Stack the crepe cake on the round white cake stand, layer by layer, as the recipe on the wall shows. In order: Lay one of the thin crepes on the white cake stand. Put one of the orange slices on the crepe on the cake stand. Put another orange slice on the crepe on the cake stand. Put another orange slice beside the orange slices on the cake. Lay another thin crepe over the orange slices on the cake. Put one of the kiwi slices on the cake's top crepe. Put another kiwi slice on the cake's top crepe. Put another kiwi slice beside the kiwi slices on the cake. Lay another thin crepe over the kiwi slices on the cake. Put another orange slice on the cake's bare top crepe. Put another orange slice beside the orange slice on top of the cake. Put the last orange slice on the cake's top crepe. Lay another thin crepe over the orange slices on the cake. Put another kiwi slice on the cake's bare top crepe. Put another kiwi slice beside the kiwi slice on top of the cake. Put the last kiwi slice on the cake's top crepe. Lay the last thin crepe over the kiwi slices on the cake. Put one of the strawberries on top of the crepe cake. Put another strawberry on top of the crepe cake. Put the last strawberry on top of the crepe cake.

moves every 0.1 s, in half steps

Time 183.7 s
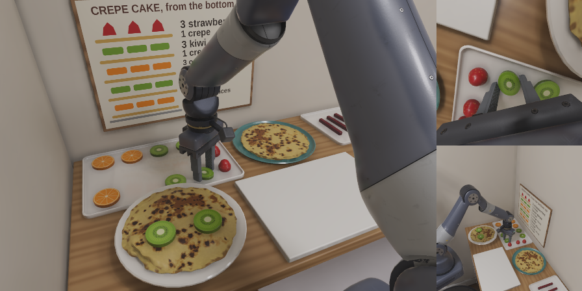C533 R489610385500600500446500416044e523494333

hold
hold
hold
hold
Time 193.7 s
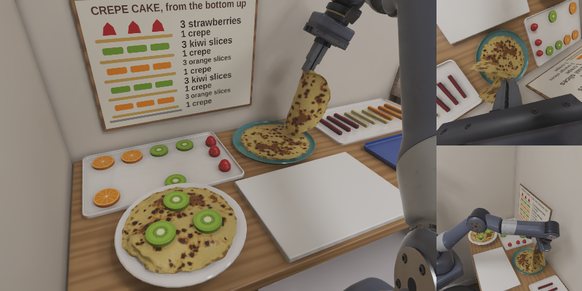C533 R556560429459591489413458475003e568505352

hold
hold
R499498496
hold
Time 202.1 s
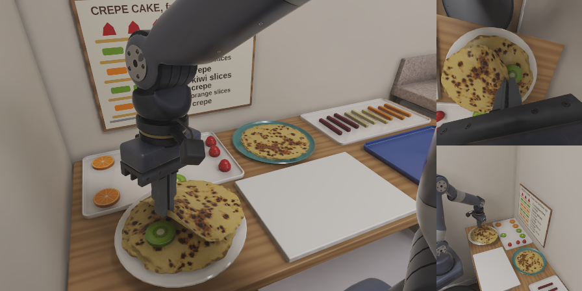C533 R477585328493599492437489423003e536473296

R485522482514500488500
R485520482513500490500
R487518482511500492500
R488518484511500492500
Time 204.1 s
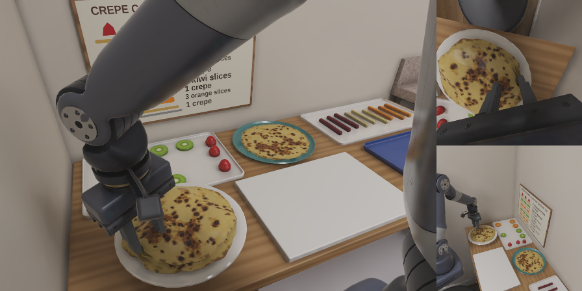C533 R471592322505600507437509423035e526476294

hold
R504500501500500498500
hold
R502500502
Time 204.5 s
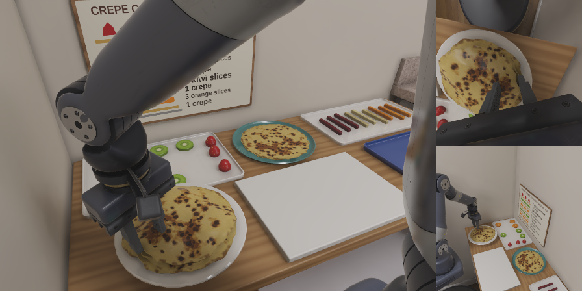C533 R471592322506600507437509423035e525476294

R502500502
hold
R502496502
R498482514
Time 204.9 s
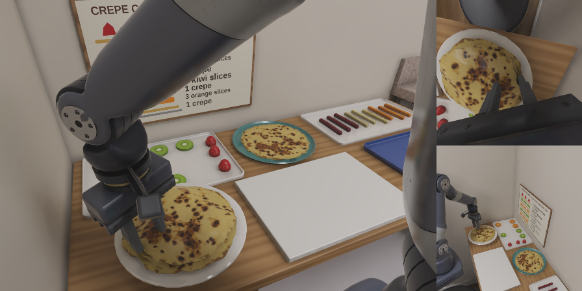C533 R471592322506600507437509423035e525476294

R490468532500500502535
R480474561503500506500
R470488587505500509500
R463498600506500513500
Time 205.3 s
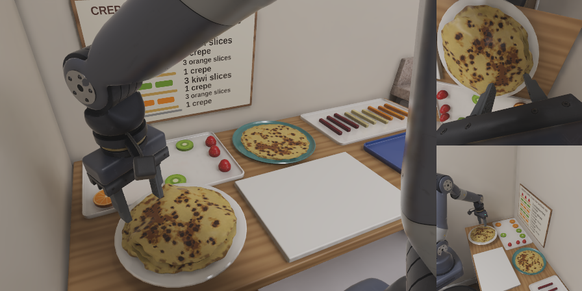C533 R467587335502600509437508423056e525477298

R463500600508500513500
R465498600508502513500
R464500602508502513500
R464504602510500513500
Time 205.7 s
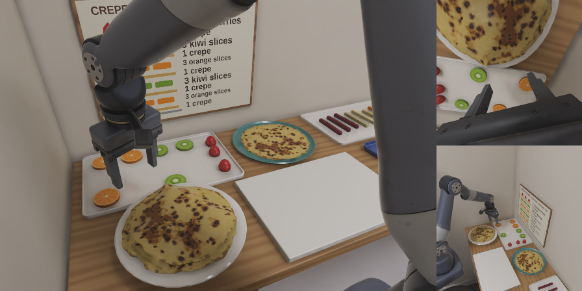C533 R458588356493599513435506424070e520482308

R463510600510500515500
R465518600508500515500
R465526598508500513500
R465528596508500513500
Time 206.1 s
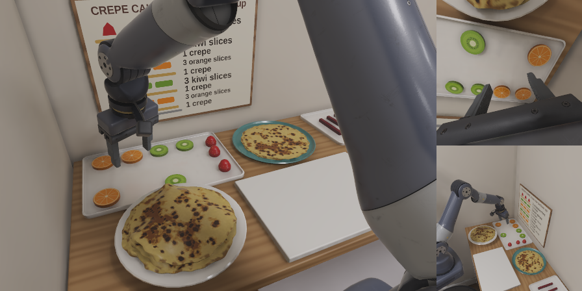C533 R449592381482596520435503424070e514490319

R465528596510502515500
R468528591510502515500
R471526579508500513500
R476522562508500513500
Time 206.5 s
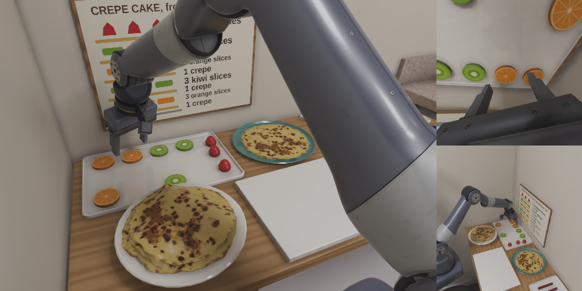C533 R442599400473593525434501425070e509501331

R483520541508500513500
R493512521
R499502506503502504500
hold
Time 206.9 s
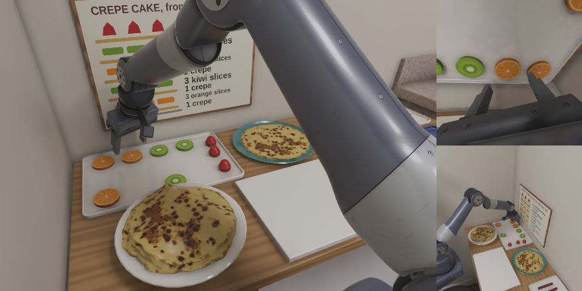C533 R440601404469591528433500425070e508504334

hold
hold
hold
R502498498
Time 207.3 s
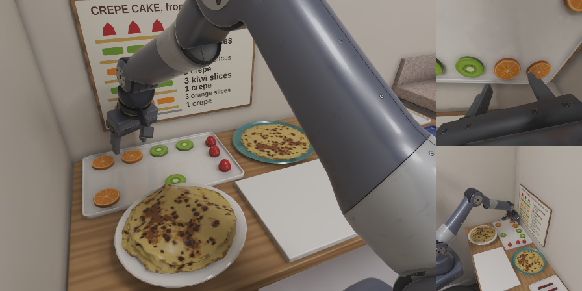C533 R440601404469591528433500425070e508504334

R499498496
hold
hold
hold
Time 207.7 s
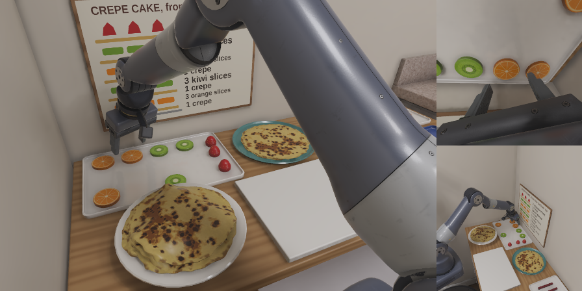C533 R439601404469591528433500426070e508504334

R504508499
R504520499
R502528500
R502530500
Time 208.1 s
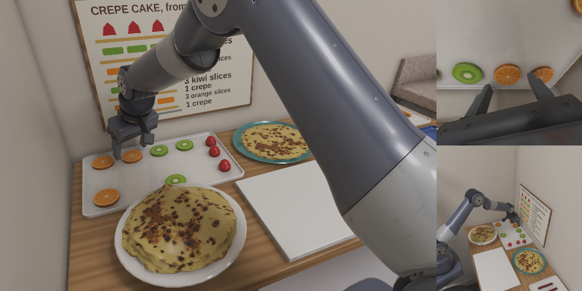C533 R440605404469591528433500426070e507506335

R502524500
R502516500
hold
hold
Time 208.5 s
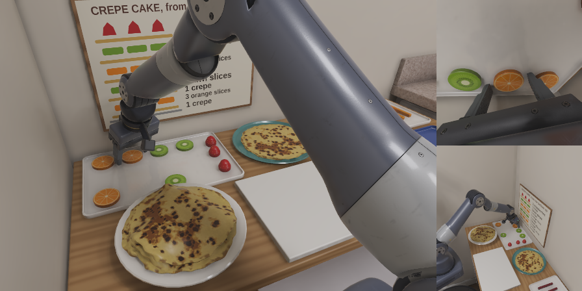C533 R440609404469591528433500426070e506508336

R502498498500498500497
hold
hold
hold
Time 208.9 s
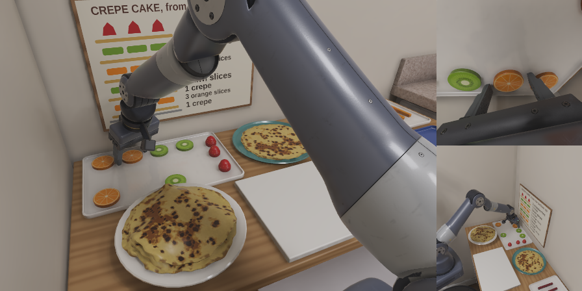C533 R440609404469591528434500425070e506508336

R502498500
R502498500500500500497
hold
R502498500500500500497
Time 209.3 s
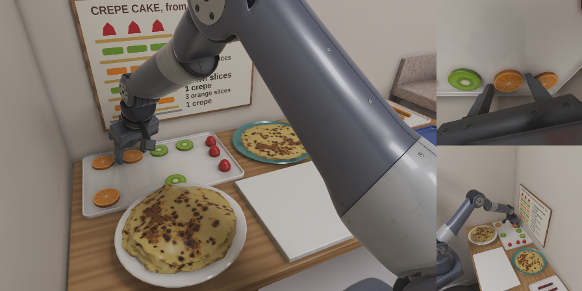C533 R440609404469591528434500425061e506508336

hold
R502498500500500500497
hold
R502498500500500502497
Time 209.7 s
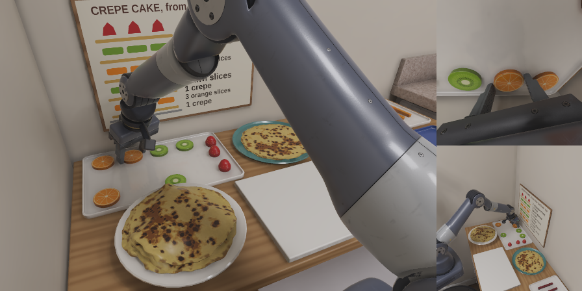C533 R440609404469591528434500425056e506508336

hold
R502498498500500500497
hold
hold
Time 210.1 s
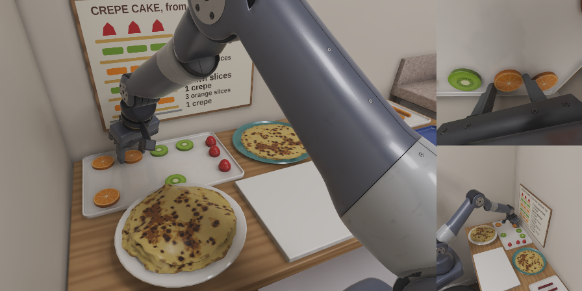C533 R440609404468591528434500425054e506508336

R502496500500500500497
R502482500
R502466500
R502452500
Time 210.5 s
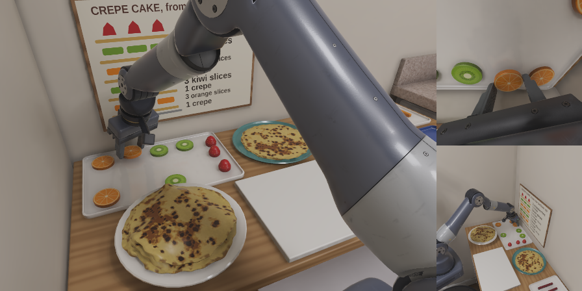C533 R440604404468591528434500425053e507506335

R502450500
R502464500
hold
hold
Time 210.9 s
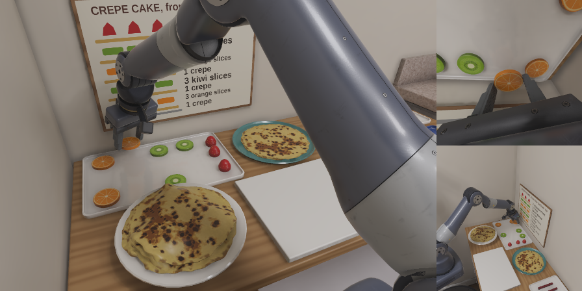C533 R440598404468591528434500425053e509503333

hold
R513490474
R523482448
R534474425
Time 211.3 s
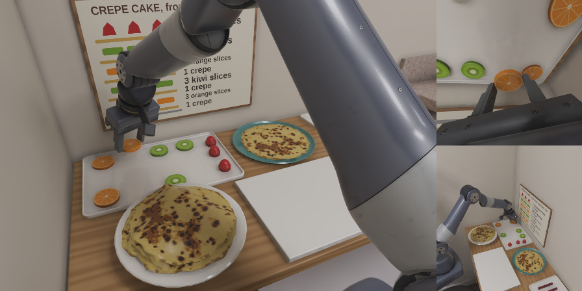C533 R443596397468591528434500425053e511499330

R542472409
R545468403
R545470401
R545472401
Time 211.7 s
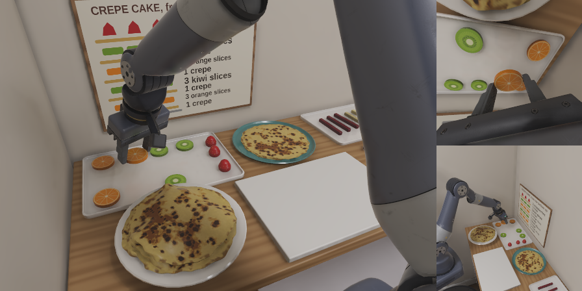C533 R453590375468591528434500425053e519485316

R545474401
R547482401
R549492398
R547498399
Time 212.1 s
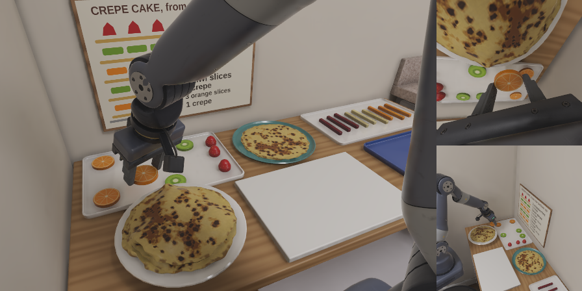C533 R463587354468591528434500425053e530476302

R545498399500500500500
R547500399
R543504405
R534516427
